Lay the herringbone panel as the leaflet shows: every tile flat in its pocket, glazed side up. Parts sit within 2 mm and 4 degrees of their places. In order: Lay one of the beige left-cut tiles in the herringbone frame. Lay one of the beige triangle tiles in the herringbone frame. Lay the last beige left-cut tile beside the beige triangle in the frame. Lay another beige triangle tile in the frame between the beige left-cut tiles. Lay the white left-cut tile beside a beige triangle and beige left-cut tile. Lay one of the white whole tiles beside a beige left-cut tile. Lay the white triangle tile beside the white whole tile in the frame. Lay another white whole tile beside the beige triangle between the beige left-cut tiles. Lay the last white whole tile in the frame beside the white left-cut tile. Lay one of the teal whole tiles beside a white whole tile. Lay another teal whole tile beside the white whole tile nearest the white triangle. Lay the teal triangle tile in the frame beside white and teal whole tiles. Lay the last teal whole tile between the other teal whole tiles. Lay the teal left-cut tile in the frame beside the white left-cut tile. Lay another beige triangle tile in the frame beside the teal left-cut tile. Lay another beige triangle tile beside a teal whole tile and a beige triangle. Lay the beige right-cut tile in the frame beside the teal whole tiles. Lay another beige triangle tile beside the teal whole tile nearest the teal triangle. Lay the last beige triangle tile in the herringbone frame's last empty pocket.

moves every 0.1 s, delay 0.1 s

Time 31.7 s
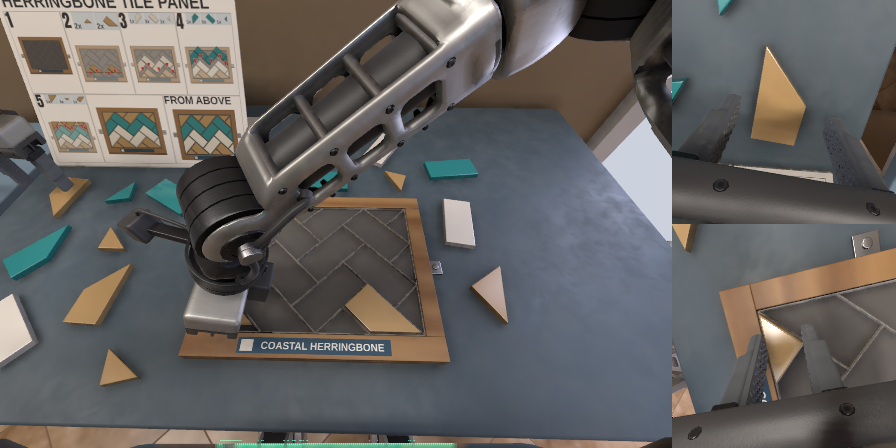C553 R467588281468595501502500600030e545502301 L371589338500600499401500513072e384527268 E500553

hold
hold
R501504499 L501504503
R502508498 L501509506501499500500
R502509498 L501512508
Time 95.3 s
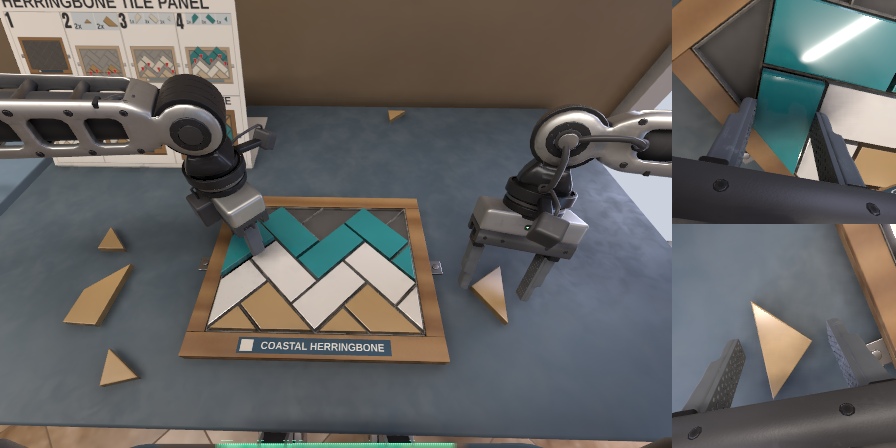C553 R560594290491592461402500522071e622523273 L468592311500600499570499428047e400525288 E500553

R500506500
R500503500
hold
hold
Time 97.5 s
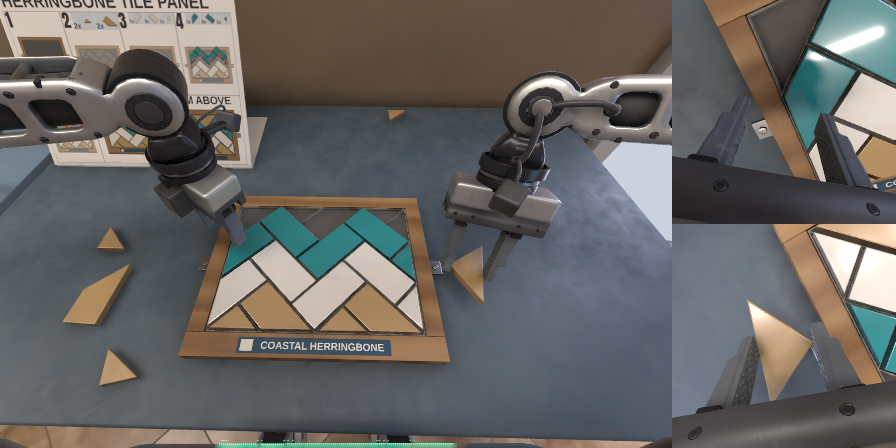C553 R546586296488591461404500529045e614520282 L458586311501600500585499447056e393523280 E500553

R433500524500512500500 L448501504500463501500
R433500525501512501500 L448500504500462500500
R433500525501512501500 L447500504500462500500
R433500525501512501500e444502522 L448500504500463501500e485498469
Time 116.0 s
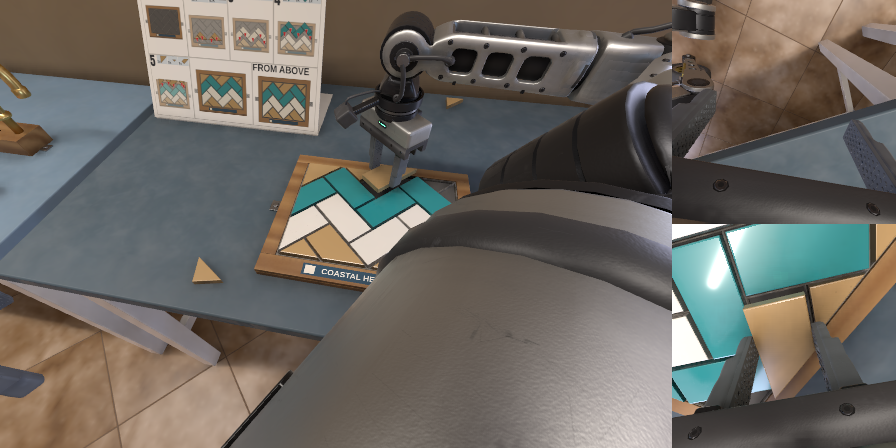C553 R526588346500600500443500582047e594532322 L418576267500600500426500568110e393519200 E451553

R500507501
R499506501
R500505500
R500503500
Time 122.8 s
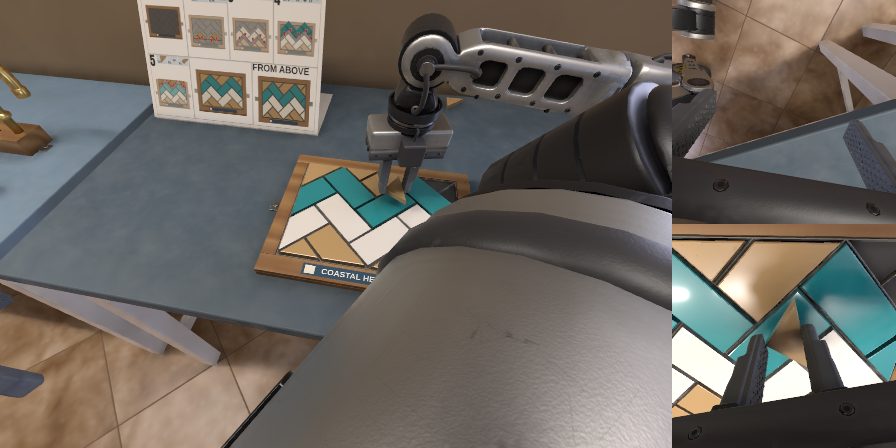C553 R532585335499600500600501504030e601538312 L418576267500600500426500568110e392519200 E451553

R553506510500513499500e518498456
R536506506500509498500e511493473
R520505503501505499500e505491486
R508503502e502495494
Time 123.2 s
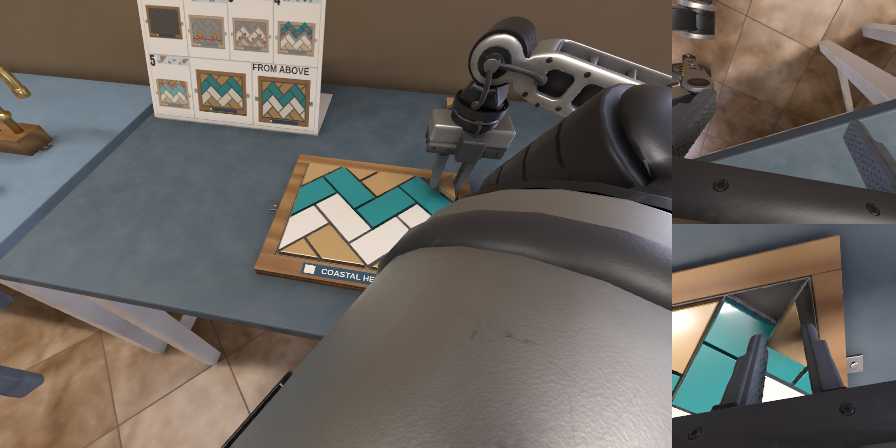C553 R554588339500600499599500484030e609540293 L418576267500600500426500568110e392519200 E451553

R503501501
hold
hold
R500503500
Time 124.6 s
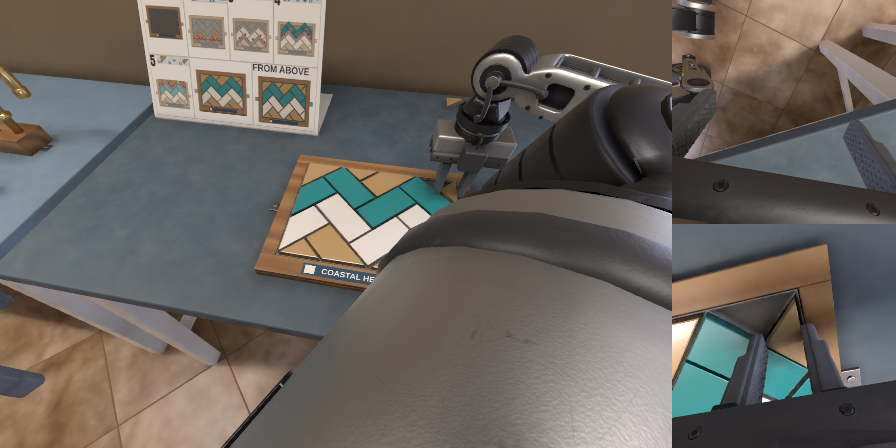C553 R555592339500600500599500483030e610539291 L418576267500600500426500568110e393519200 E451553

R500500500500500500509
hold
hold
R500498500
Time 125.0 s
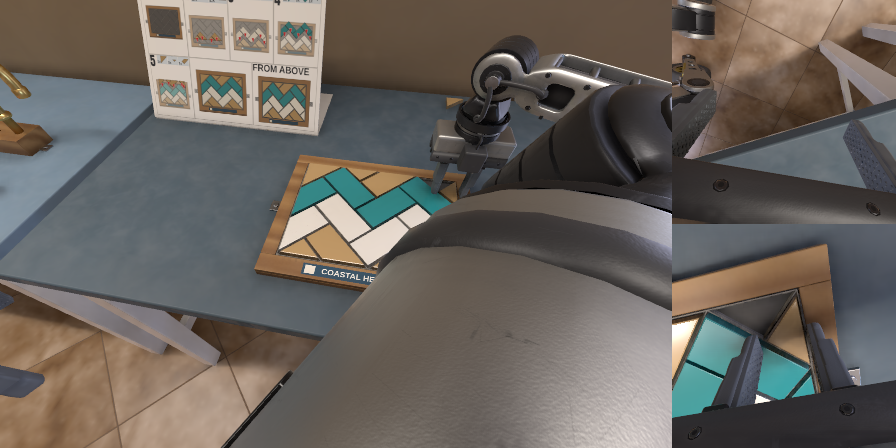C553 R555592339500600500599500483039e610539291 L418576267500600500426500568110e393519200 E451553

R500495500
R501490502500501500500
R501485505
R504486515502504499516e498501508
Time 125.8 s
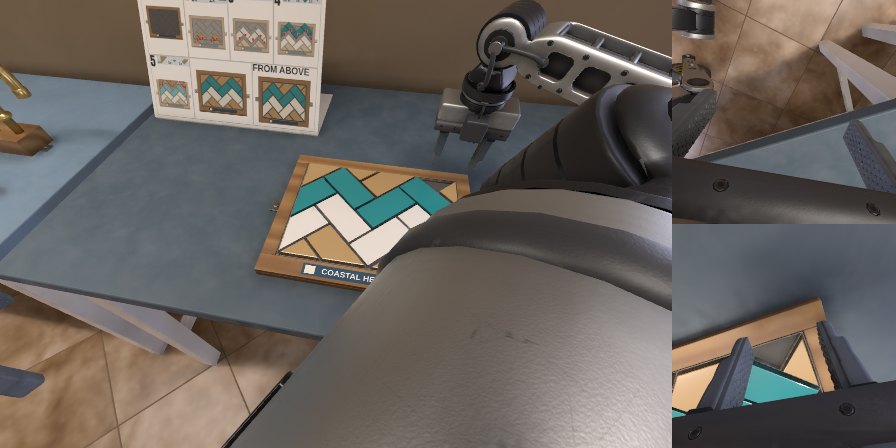C553 R560586357503599510594500467055e607538299 L418576267500600500426500568110e392519200 E451553

R517500562510516495500e489492529
R517500562510516495500e485492532
R517500562510516494500
R517500562510516494500
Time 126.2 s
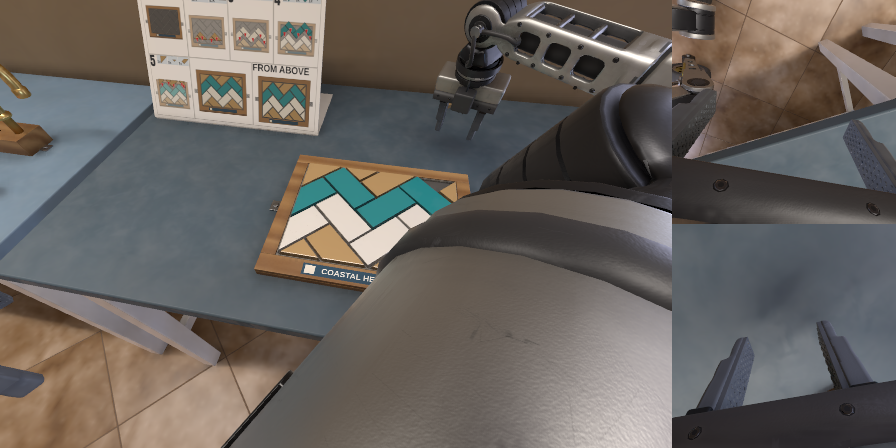C553 R566586380512597519586500448055e603535309 L418576267500600500426500568110e392519200 E451553

R517500562509516493500
R517500562509516493500
R517500562508516492500
R516501558507515492500
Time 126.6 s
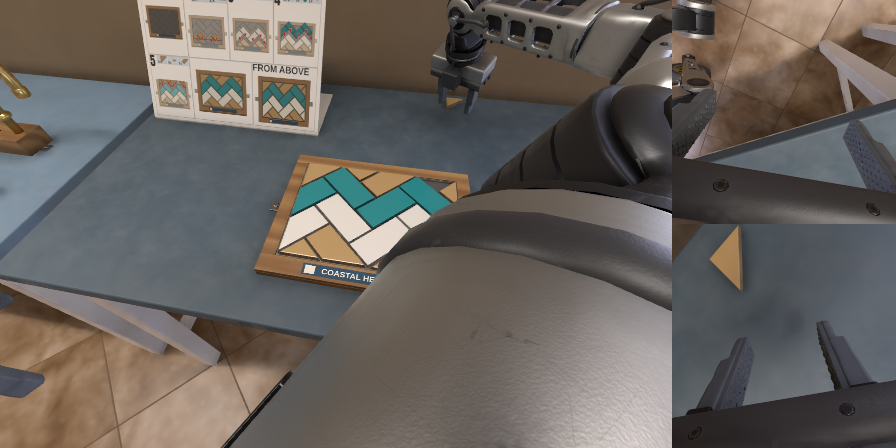C553 R574586409529592527569499427055e587526329 L418576267500600500426500568110e392519200 E451553

R514502550506512493500
R511502538505510494500
R507502524504506496500
R503502513503503498500
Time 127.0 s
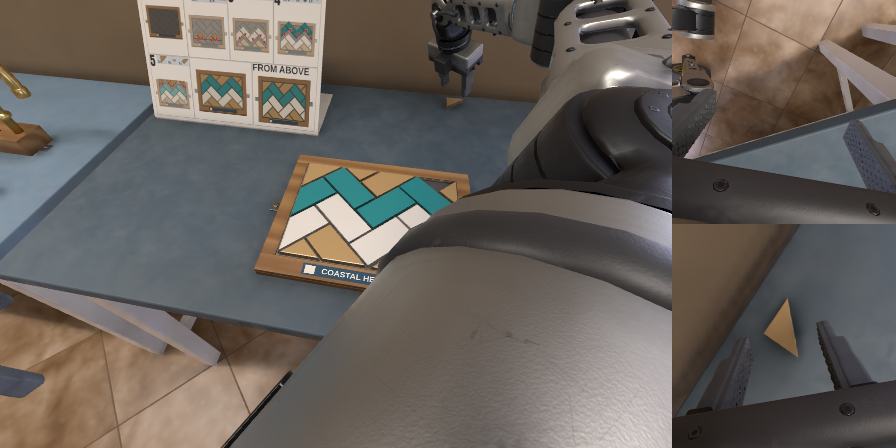C553 R578586426540587527557499418055e568524341 L418576267500600500426500568110e393519199 E451553

R502501505
hold
hold
R502505501
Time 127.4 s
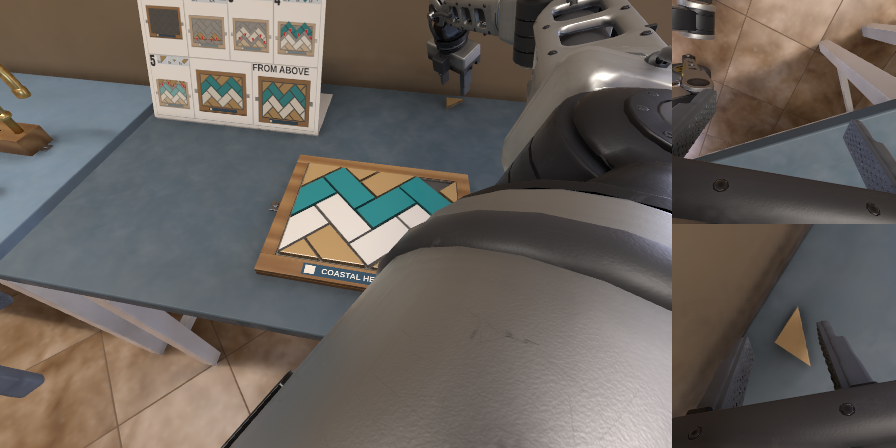C553 R579587427541587528556500417055e566525342 L418576267500600500426500568110e393519200 E451553

R504510501500499499500
R504513502
R503513502
R502512501
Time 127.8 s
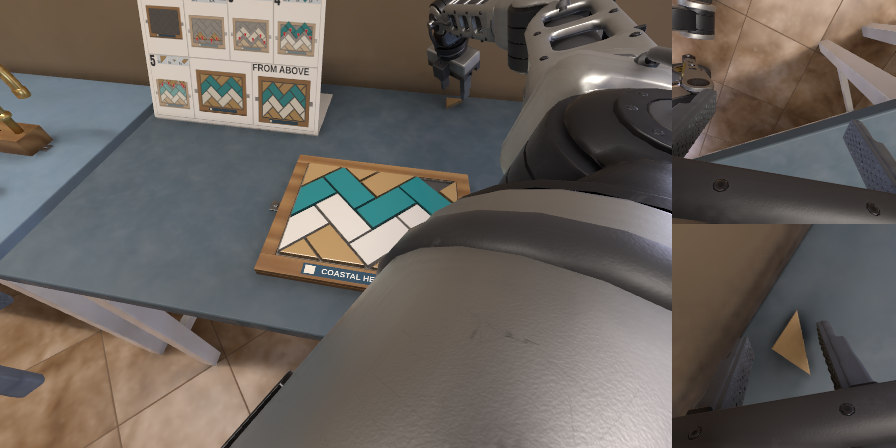C553 R580591428541587528557500418055e565526342 L418576267500600500426500568110e392519200 E451553

R501510500
R500506500
R499504500500500500460
R500502500500500500460
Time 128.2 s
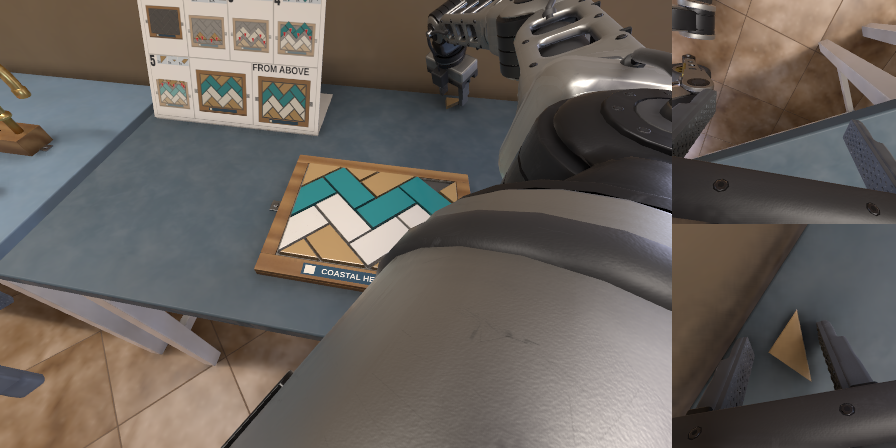C553 R581594428541587528557500418055e563528343 L418576267500600500426500568110e393519200 E451553

R500501500500500500460
R500500500500500500470
R500499500
R500496500
R500492499500499500500
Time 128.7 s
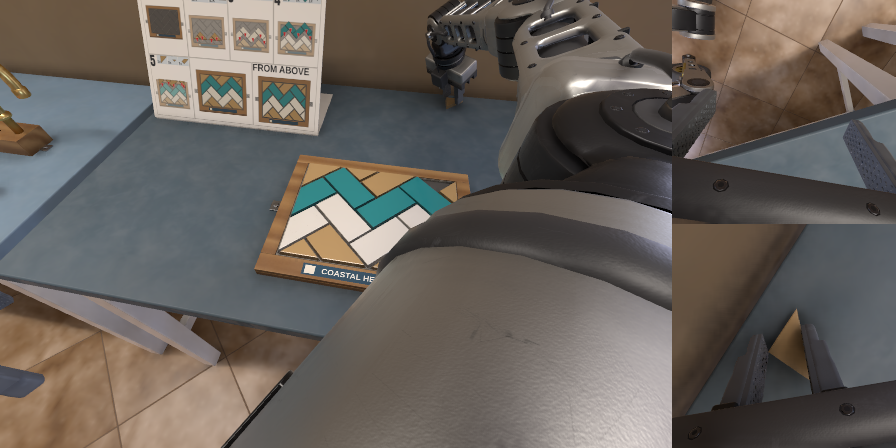C553 R581595428541587528557500418030e563528343 L418576267500600500426500568110e393519200 E451553

R499485497500497500500
R498479493500494500500
R495483484500488500500
R492490476500481500500
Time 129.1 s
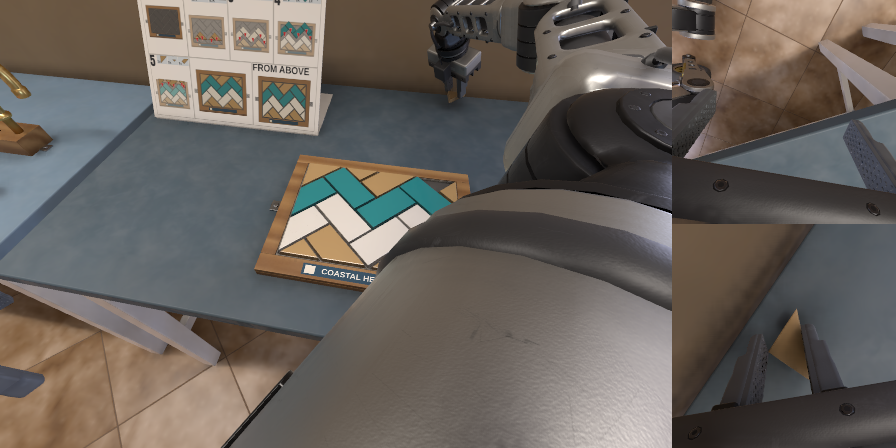C553 R580588426539586531562500422030e574525338 L418576267500600500426500568110e393519200 E451553

R489494470500476501500
R486497463499470501500e548518457
R483499457500464500500
R481501452500460500500
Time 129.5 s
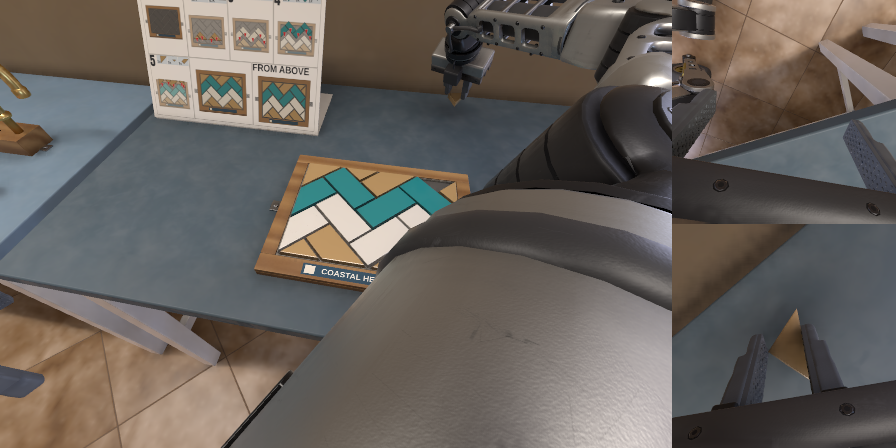C553 R575585412524587544587500451030e595531321 L418576267500600500426500568110e393519200 E451553

R482501450499459500500
R481501450499458500500e526514449
R481500450499458501500e520512451
R481500449499458501500e516508453
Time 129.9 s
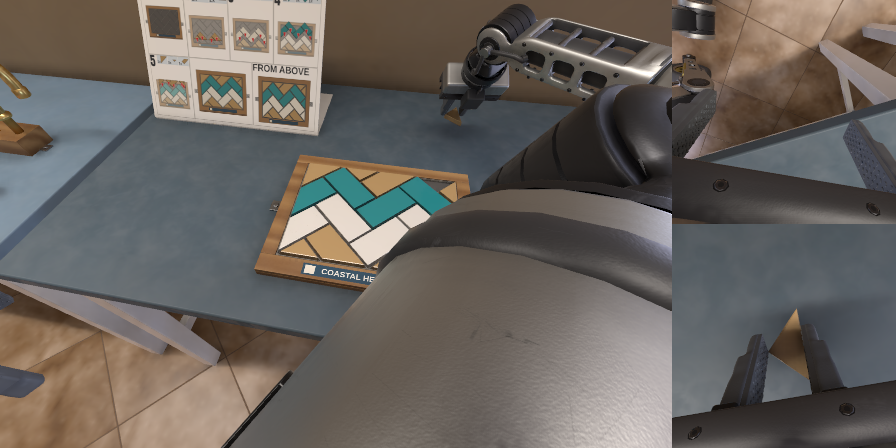C553 R568585393500586550600499501030e605536304 L418576267500600500426500568110e393519200 E451553

R481501449500458500500e512504457
R481501450500458500500e508503464
R481500450499458500500e505502470
R481500449499458500500e503502475
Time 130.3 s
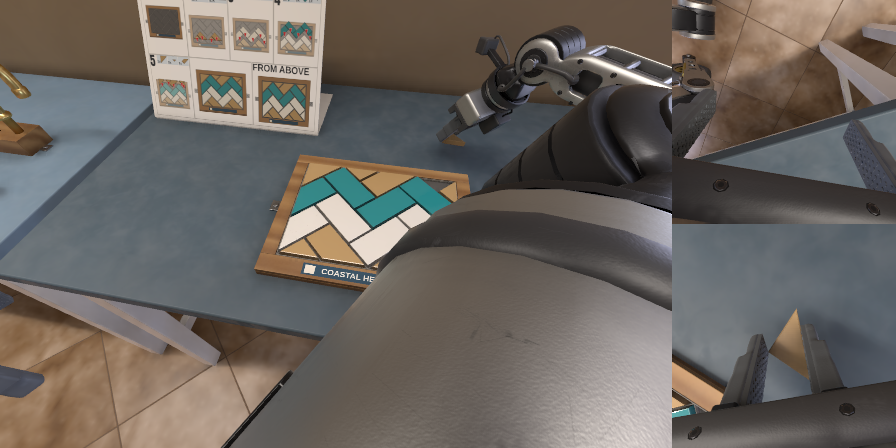C553 R559585369469586539577499564030e611539283 L418576267500600500426500568110e393519200 E451553

R481501450499459501500e502502480
R483503455499463501500e500503488
R487504464499469500500
R491504476499479500500
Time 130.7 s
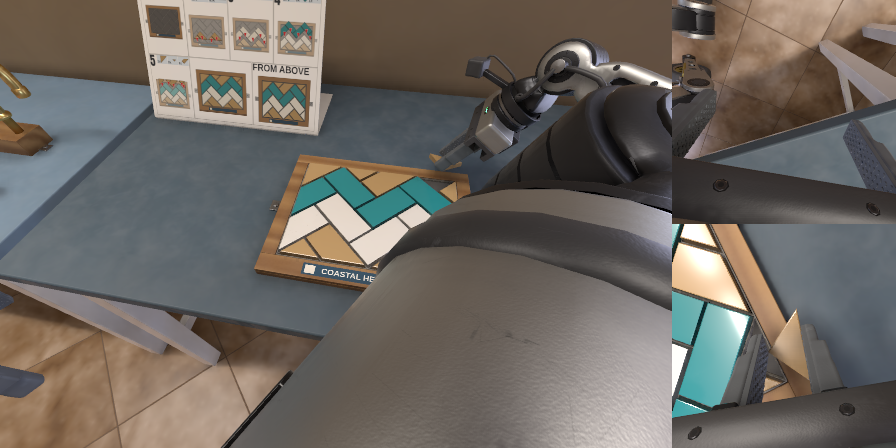C553 R552586350453587516532499595030e612540277 L418576267500600500426500568110e393519200 E451553

R496503487499489500500
hold
R500501499500499500500
hold
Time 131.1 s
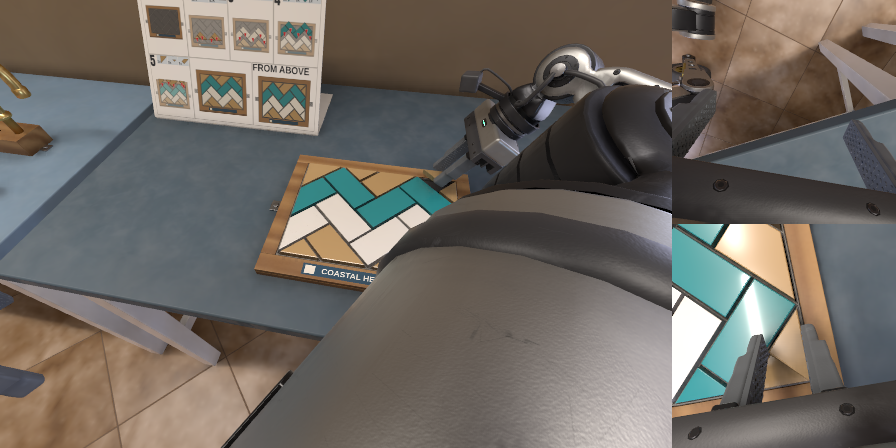C553 R550587345451587509517500598030e612540276 L418576267500600500426500568110e393519200 E451553

R500500500
R500500500
R500503500
R499506501
R499507501
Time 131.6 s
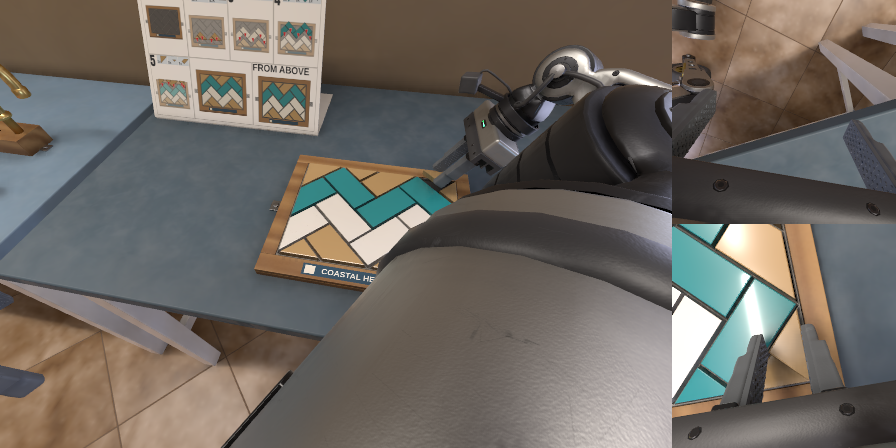C553 R550588345451587509517500599030e612540276 L418576267500600500426500568110e393519200 E451553

R500506501
R500504500
R500503500e501496500
Re501496500
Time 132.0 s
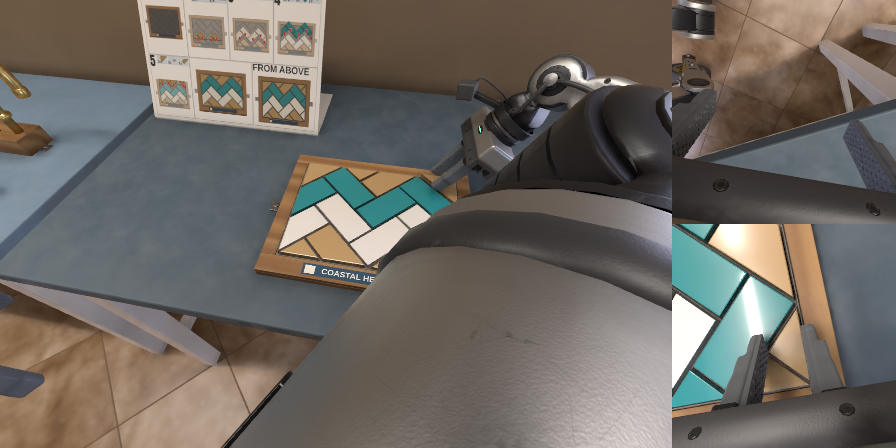C553 R550590345451587509517500598030e612540277 L418576267500600500426500568110e392519200 E451553

hold
hold
R500500500500501500510
hold
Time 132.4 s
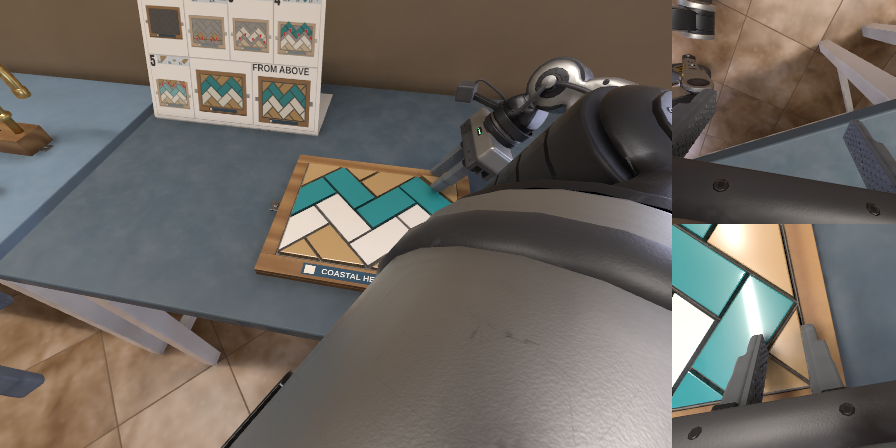C553 R550591345451587509517500598030e612539277 L418576267500600500426500568110e393519200 E451553

hold
hold
R500499500
R500496500
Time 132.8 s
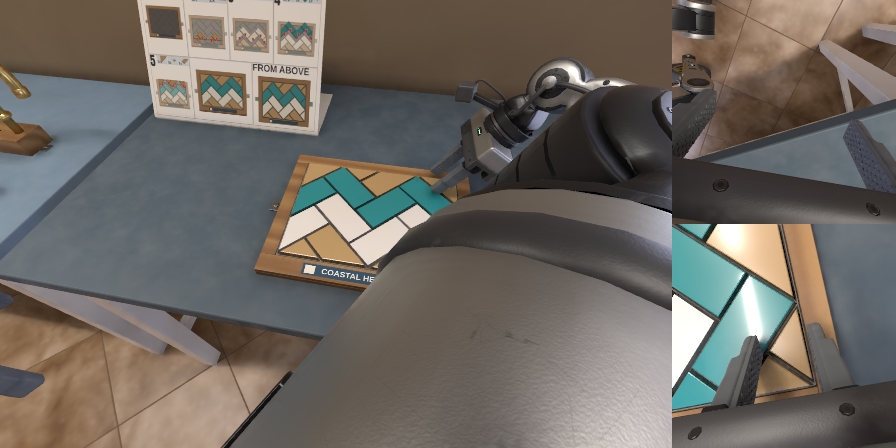C553 R550590345451587509518500598040e612539277 L418576267500600500426500568110e393519200 E451553

R499491501
R497482504500499499500
R493476509499499497540
R484473521498500492540
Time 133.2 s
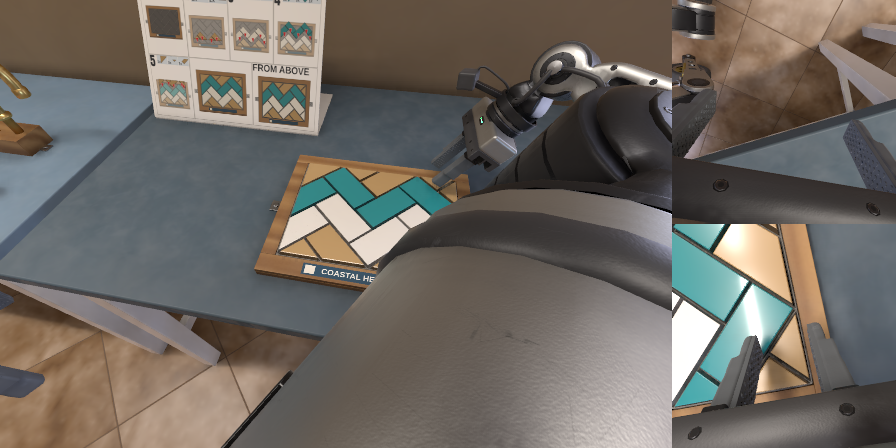C553 R549584347453588508517500598040e612536280 L418576267500600500426500568110e392519200 E451553

R475476533498500487540e489482563
R467484543497500484540e478482577
R463491547497500483500e464481583
R462497549497499482500e453484578
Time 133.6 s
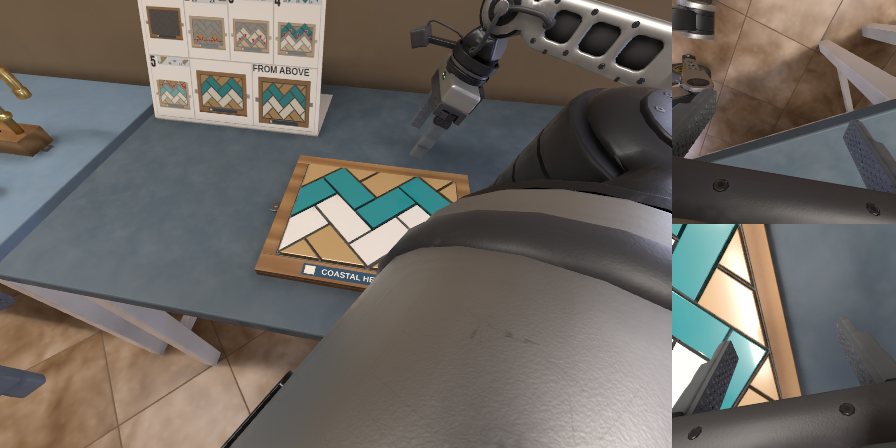C553 R538577361469595505517500598100e607531302 L418577267500600500426500568110e392519200 E451553

R463500547497499482500
R467499543498499484500
R472500535499500486500
R483500523500500491500
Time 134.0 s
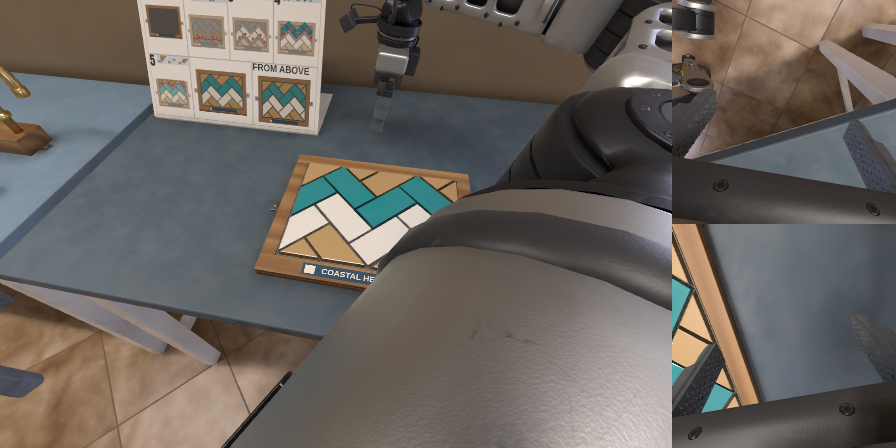C553 R523576379493600500516501599110e585525331 L418576267500600500426500568110e393519200 E451553

R492500512500500496500
R499500505
hold
hold
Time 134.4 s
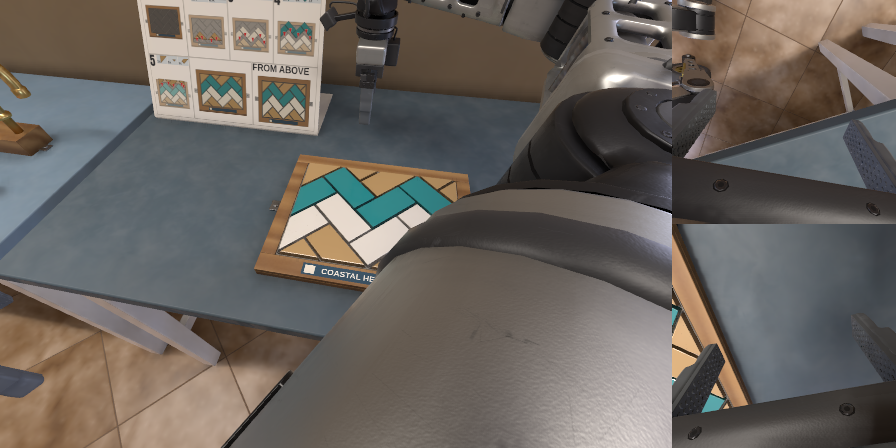C553 R519576384499600500516500599110e575524338 L418576267500600500426500568110e392519200 E451553

hold
hold
hold
hold
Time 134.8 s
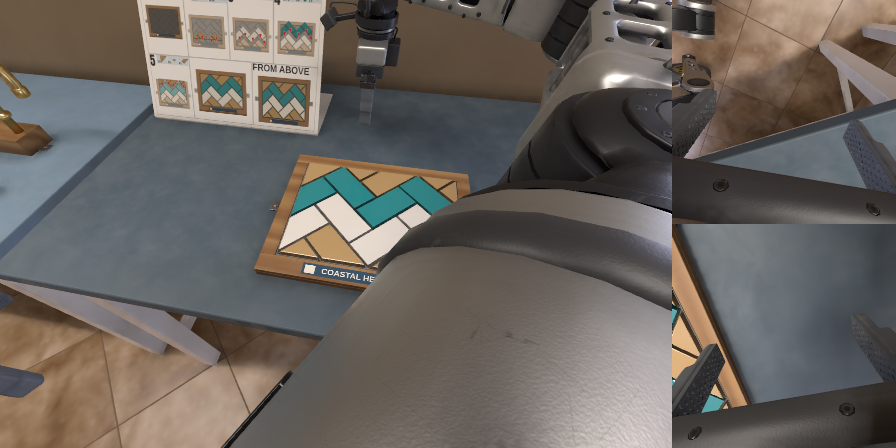C553 R519576384499600500516500599110e575524338 L418576267500600500426500568110e393519200 E451553

hold
hold
hold
hold
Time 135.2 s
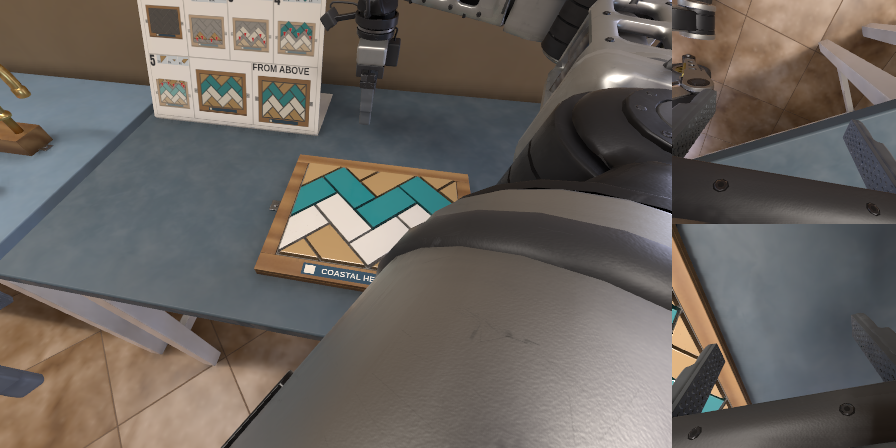C553 R519576384499600500516500599110e575524338 L418576267500600500426500568110e393519200 E451553

done
